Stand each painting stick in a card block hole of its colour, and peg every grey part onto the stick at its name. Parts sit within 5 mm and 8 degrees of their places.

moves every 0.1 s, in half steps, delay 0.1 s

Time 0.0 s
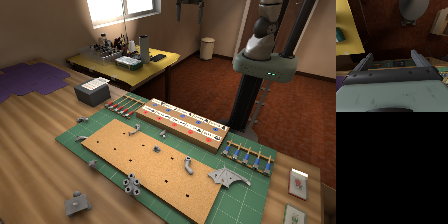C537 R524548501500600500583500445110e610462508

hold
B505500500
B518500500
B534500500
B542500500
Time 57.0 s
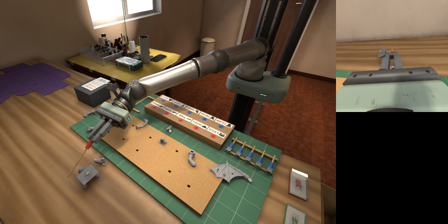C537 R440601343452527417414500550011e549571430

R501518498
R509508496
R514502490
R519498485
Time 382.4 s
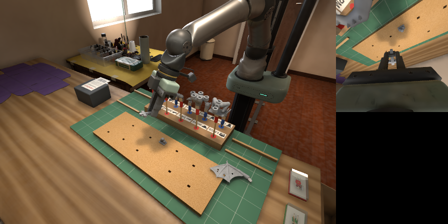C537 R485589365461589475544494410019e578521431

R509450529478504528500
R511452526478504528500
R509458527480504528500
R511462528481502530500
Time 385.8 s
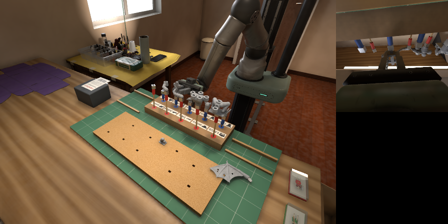C537 R506593404442471424579500439019e568524435

R500512500
R498512500
R498508500
R500504500
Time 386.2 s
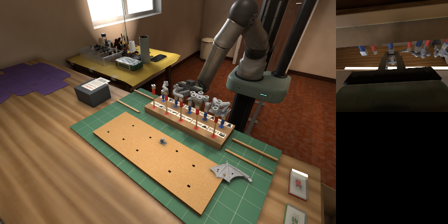C537 R506595404442471424579500439019e567527434

R500502500500500498500
R500502500
hold
hold
R500500500500500500510
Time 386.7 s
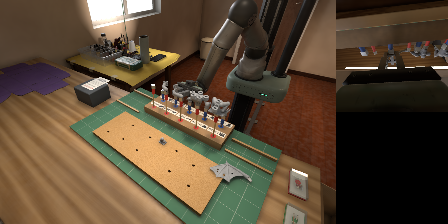C537 R506596404441471424579500439019e566527434

hold
hold
hold
R500502502
R503502505
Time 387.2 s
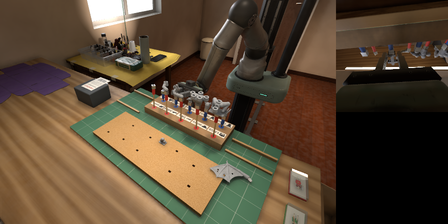C537 R506596404441471424579500439029e566527434

R506504509
R512506515
R515508519
R512506515
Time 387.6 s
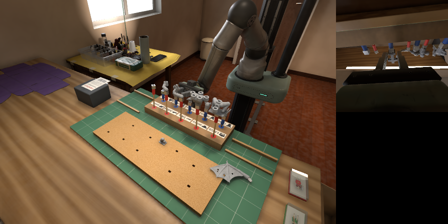C537 R508597407441471424579500439029e566528434

R506504509
hold
hold
hold
R500484500500500500507
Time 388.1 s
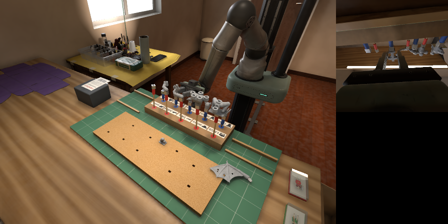C537 R510598408441471424579500439029e565529434

R500464500
R502436500
R500414498
R498406499502502500500
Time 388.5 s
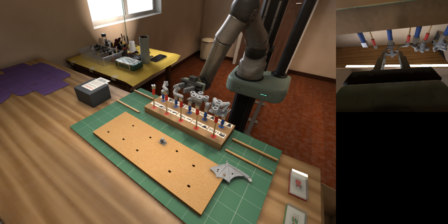C537 R510590408441471424579500439036e569521437

R496412493505504497500
R491432482510508491500
R486456470517512485500
R484478463522514480500
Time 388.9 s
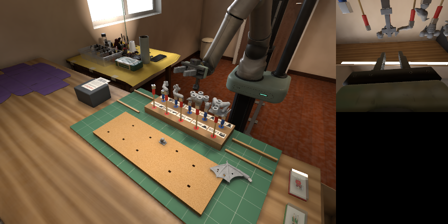C537 R508571406438476425577500436036e583503448

R484494461523516478500
R484504461525514475500
R484508461525512475500
R484510463525512475500
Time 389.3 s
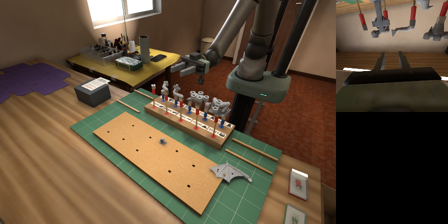C537 R505569398428500430570499428036e595494456

R486514462526512473500
R487514464526510473500
R487518464526508473500
R489522466526508473500
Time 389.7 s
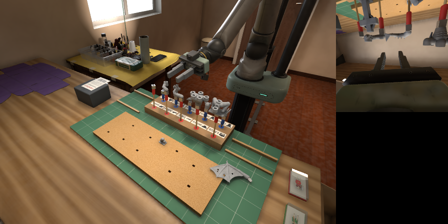C537 R501571389425526439563500423036e600492459

R492522467527508475500
R492524467527506475500
R492524467526504473500
R490526469526504473500
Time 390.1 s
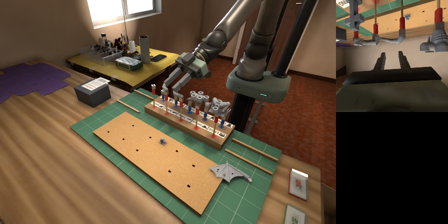C537 R499576382430552450560503420036e601494454

R493528471526504473500
R492530469526502473500
R493530471527502475500
R495534470526500473500
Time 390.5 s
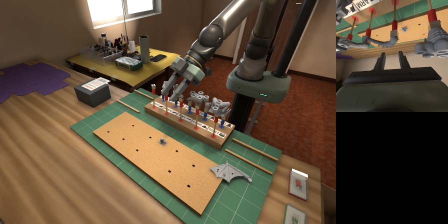C537 R497582375442574464559507419036e596500446

R495534470524498473500
R493536471524494473500
R496536468522492472500
R496538468520490472500
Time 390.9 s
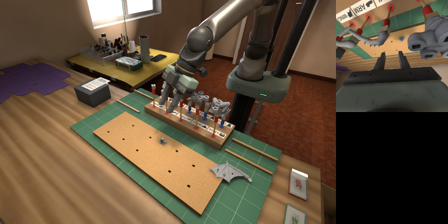C537 R496589368460589479562510422036e585511436

R494540468518486473500
R496542466516482473500
R494544468512480474500
R496544474507482480500
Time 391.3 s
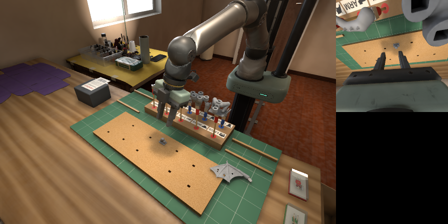C537 R495598361481598490571507430036e571529429

R497540480504486484500
R499528488502492491500
R499520494
hold
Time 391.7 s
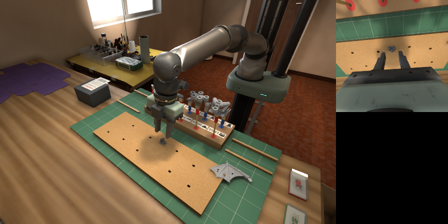C537 R494607357494600493579500438036e561548426

hold
hold
hold
R500500500
R500504500
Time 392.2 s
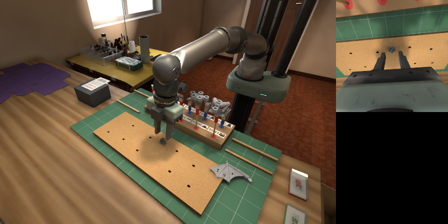C537 R494608356494600493579500438036e561549425

R500508500
R498516499
R498524499
R498528499
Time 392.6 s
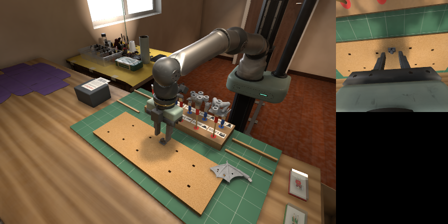C537 R494610356494600493579500438036e560549425

R500528498
R499524496
R500516498
R500506500
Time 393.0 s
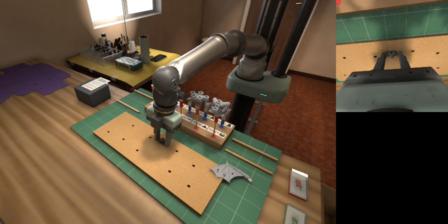C537 R493616356494600493579500438036e560552425

hold
hold
R500500500500500500494
hold
hold
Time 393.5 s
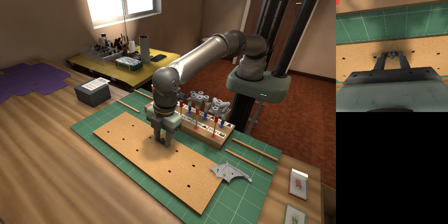C537 R493616356494600493579500438036e560552425

R500500500500500500494
hold
R500500500500500500494
hold
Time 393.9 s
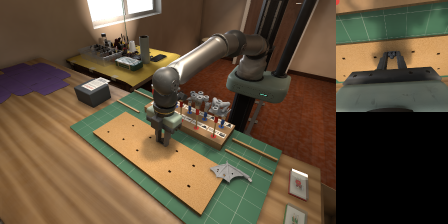C537 R493616356494600493579500438025e560552425

hold
hold
R500496500
R500492500
R500488500
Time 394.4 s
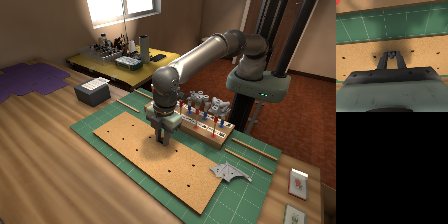C537 R493616356494600493579500438024e560552425

R500486500
R500484500
R500488500
hold
